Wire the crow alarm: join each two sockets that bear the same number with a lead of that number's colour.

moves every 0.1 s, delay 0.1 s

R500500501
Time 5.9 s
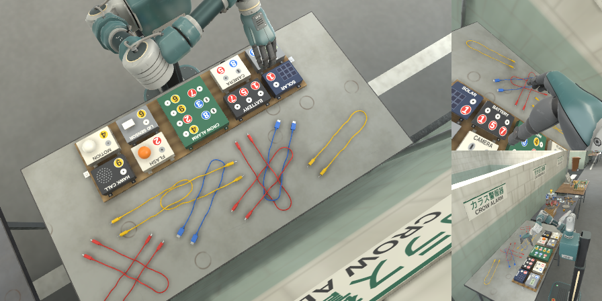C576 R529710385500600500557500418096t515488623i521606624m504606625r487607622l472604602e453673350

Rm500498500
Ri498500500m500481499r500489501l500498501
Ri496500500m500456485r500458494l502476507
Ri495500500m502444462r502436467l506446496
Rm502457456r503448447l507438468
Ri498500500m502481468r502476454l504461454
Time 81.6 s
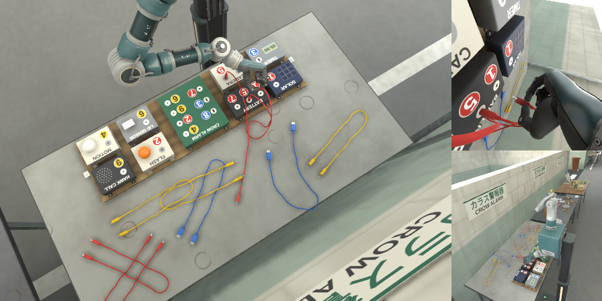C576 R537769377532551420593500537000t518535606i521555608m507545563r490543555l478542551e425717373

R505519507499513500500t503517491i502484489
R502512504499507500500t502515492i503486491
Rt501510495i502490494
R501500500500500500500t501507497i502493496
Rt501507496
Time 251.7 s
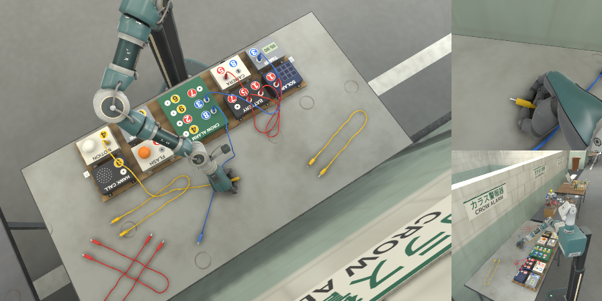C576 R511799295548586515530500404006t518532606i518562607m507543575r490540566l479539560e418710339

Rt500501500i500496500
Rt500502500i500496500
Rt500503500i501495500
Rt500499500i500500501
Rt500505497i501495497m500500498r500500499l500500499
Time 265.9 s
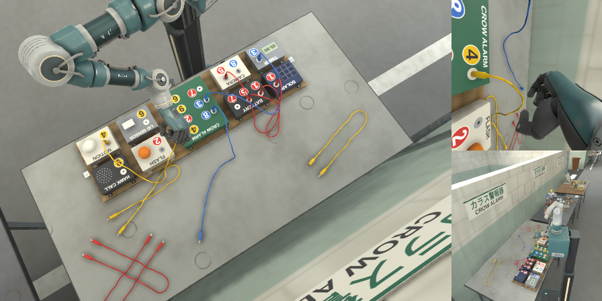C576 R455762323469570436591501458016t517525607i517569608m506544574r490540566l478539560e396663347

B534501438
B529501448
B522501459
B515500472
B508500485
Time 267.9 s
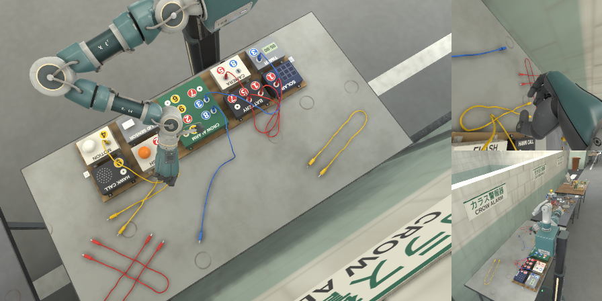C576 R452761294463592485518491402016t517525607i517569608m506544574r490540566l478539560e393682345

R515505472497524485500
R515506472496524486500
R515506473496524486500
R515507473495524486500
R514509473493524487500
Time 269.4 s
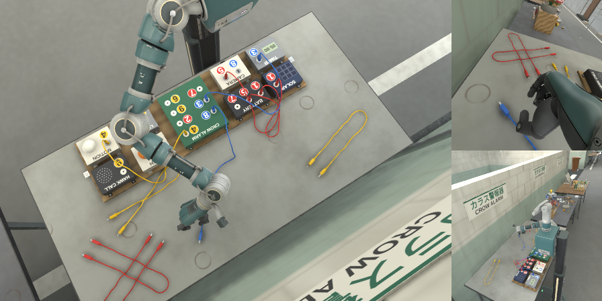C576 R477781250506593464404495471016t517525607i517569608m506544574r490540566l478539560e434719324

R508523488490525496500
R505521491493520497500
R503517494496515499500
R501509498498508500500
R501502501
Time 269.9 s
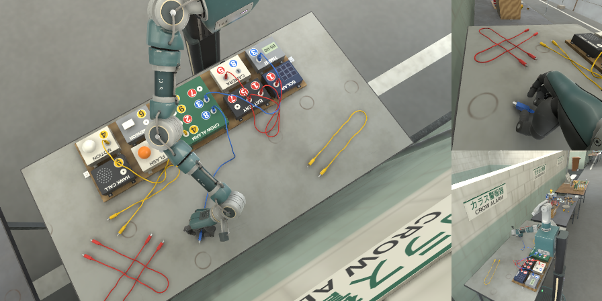C576 R480793243494587451401500512016t517525607i517569608m506544574r490540566l478539560e457727323

hold
hold
hold
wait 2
R500498503
hold
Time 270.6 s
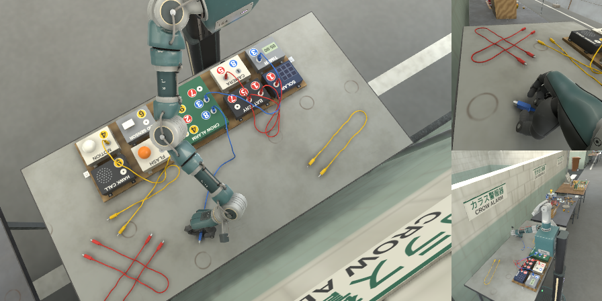C576 R480794243493587451401500514016t517525607i517569608m506544574r490540566l478539560e458728323

R500499502
hold
hold
R503494507e495497499
R505490513
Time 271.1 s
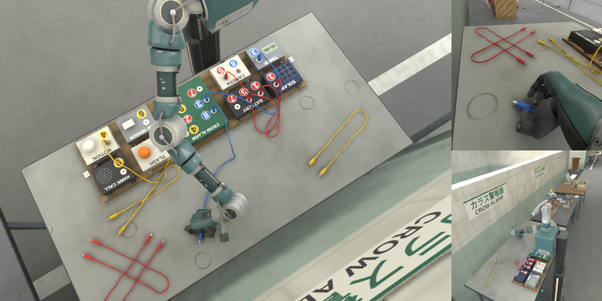C576 R480794243493587451401500514016t517525607i517569608m506544574r490540566l478539560e458728323

R505489513
R503492510
R502495506
hold
R500499502
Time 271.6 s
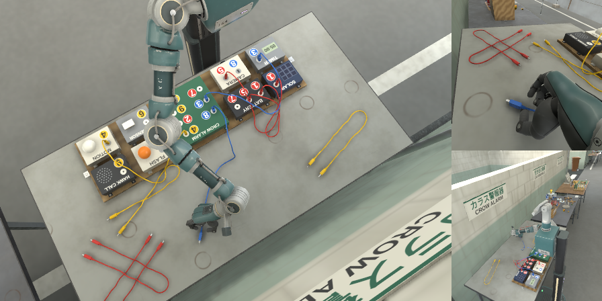C576 R482789248493587450401500514016t517525607i517569608m506544574r490540566l478539560e454727323

hold
hold
R499500500
R499502498
R499503497
R498503497500499500500
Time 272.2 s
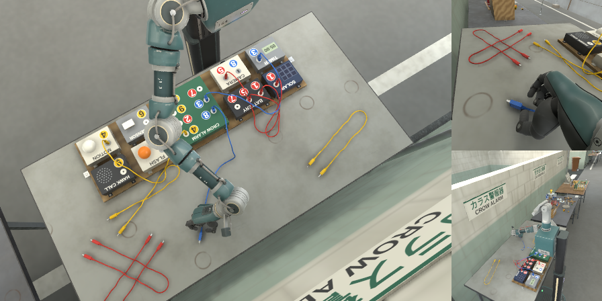C576 R482790247493587451401500514016t517525607i517569608m506544574r490540566l478539560e454727323

R498503498
R498502498
R498503498
R498503497
R498502498500499499500
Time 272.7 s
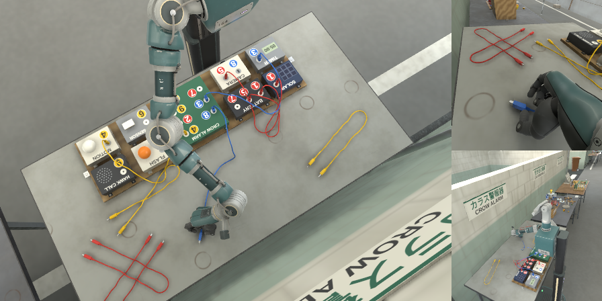C576 R480793245493587451401500513016t517525607i517569608m506544574r490540566l478539560e455727323

R498502498
R498503498
R499503499
R500503501
R500504502
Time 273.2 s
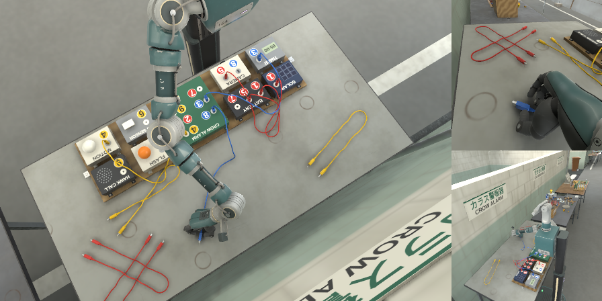C576 R480794243494587451401500512016t517525607i517569608m506544574r490540566l478539560e456728323

R500504502
R500504501
R501504501
R501504502
R500503502
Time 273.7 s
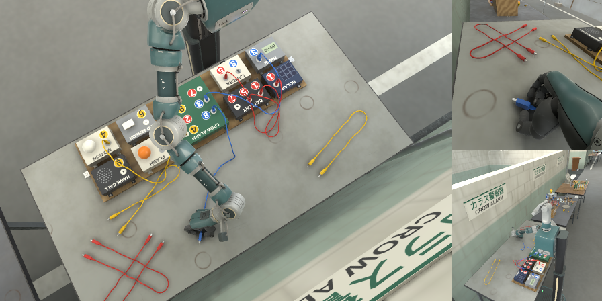C576 R480797243494587451401501512016t517525607i517569608m506544574r490540566l478539560e458728324

R499504501
R500504501
R500503502
R500499502
hold
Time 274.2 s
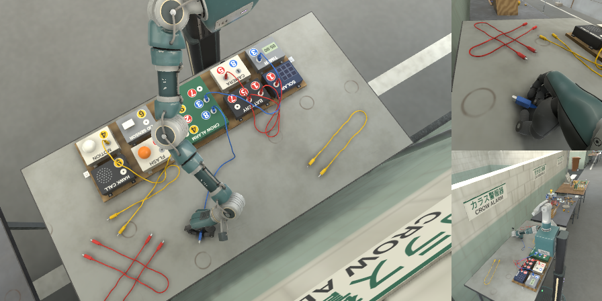C576 R480799243494587450401501512015t517526606i517568607m506544574r490540566l478539560e459729324

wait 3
Rt500499500
hold
R500500501
Rt500505500i501495500
hold
hold
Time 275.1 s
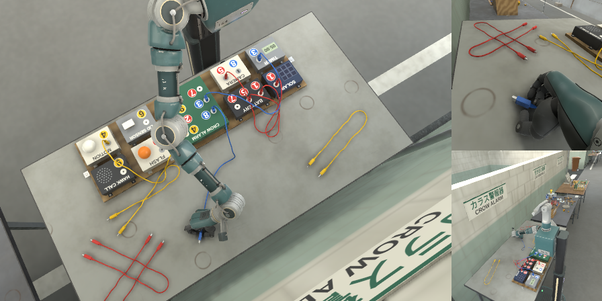C576 R480799243494587451401501512015t517526606i517568608m506544574r490540566l478539560e459729324

R500500502i500495500
R500500502i500495500
Rt499502500i500495500
Rt500503500i501495500
Rt500504500i501495500
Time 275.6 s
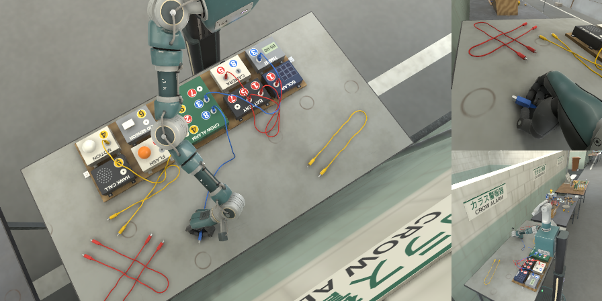C576 R480799244494587451401501512006t518530606i518560608m506543574r490540566l478539560e459729324

Rt500504500i501495500
Ri500495500
Rt500501499i500498499
Rt500508496i501491495m500500498r500500498l501500498
Rt501515492i503486491m500500497r500500497l501500497
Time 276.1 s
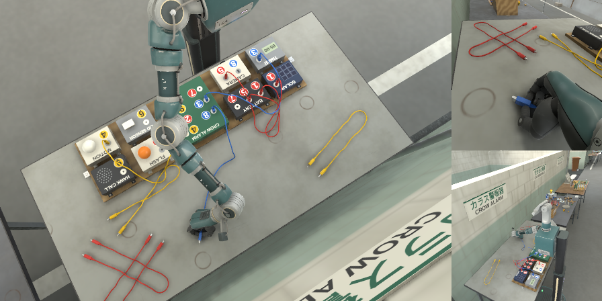C576 R480799244494587451401501512001t518533606i519555608m506543574r490540566l478539560e459729324

Rt502517491i504484490m500500497
Rm500500497r500500497l501500497
Rt502517490m500500497r500500497
R501499501i504484489m500500497l501500497
R501497501m500500497r500500497
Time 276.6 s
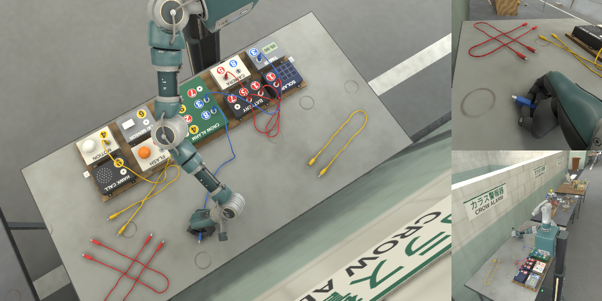C576 R480799244494587451401500512000t518534606i519555608m506544570r491540562l479539556e459729324

R501491502
R500482502t501514493i503487492m500500497r499501497l500500498
R501476503500495500500t501509496i502491495m500500497
R502473504500485500500t501508496i502492495m500500497l500501498
R503474506501477500500t501509495i502491494m500501498r500501498l500501499
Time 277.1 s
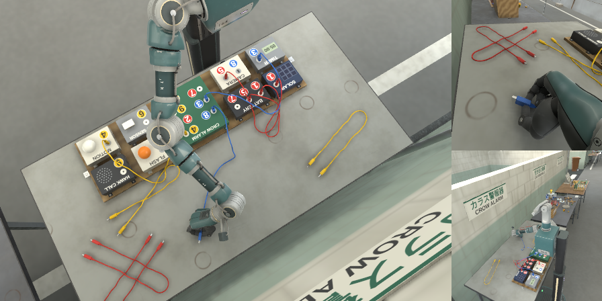C576 R480793244496587451400501510000t518534606i519555608m506544565r490540558l479539553e454728324

R504476508502473501500m500501498
R506479509502472501500t501508496i501491495r500501499l500501499e461483503
R508479510502471501500i501492495r500502499e463480503
R510480512503471501500e465480504
R511481514503471501500t501509496i501491495l500501500
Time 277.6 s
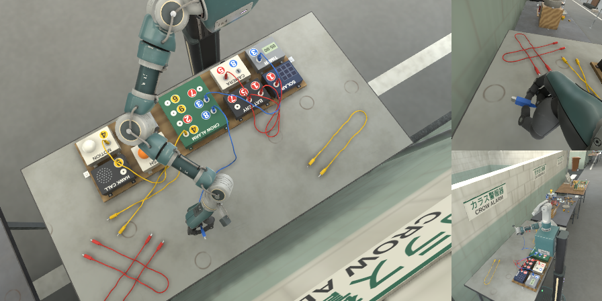C576 R483780248517588456407500462000t518534606i519555608m506545563r490542556l479541551e432720325

R511481514503472501500t501508496
R512482515503472502500i502492495
R514484517503471503500
R515485518503471504500t501509496i502491495
R516485518503471504500
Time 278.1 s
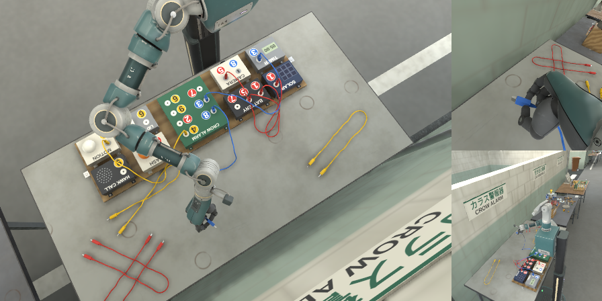C576 R490771256532591475439500420000t518534606i519555608m506545563r490543556l478542551e418710328

R517486519503472505500t501508496
R514489517502477504500e492486501
R507493509501488502500i500492495
hold
hold
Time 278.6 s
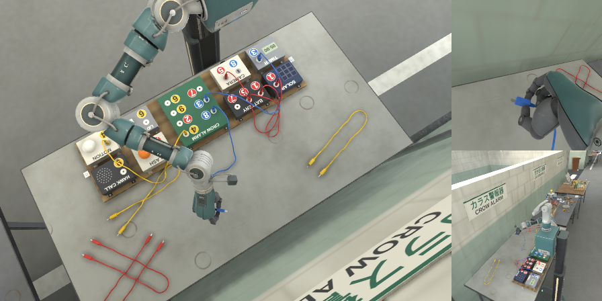C576 R497765264533594493478500403000t518534606i520555609m506545563r490543556l478542551e413703329

hold
hold
R500500502
hold
hold
R500499501
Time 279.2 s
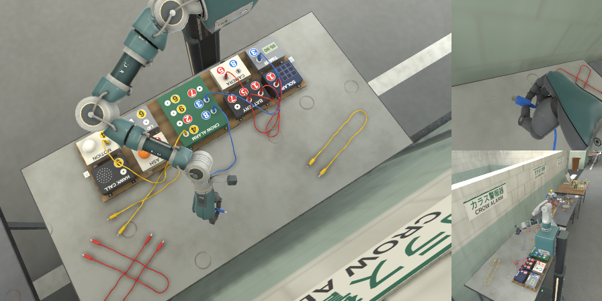C576 R497766264533594493478501403000t518534606i519555608m506545563r490543556l478542551e413703329

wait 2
B498499502
B492496510
B482491522
B471486534
B461481545
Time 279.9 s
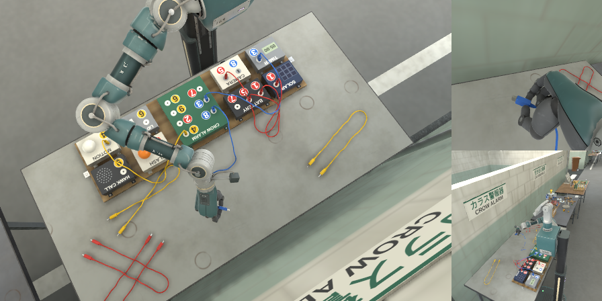C576 R500766267533594495482501402000t518534606i519555608m506545563r490543556l478542551e412703329

B453476554
B448472561
B444470566
B442469570
B441468571
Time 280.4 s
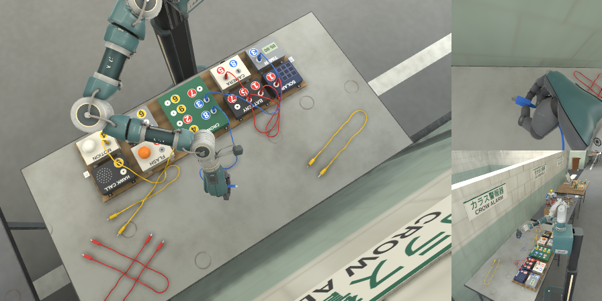C576 R507765287534594502503501400000t518534606i519555608m506545563r490543556l478542551e409703328

B443469570
B445470566
B450473561
B456476554
B463481545
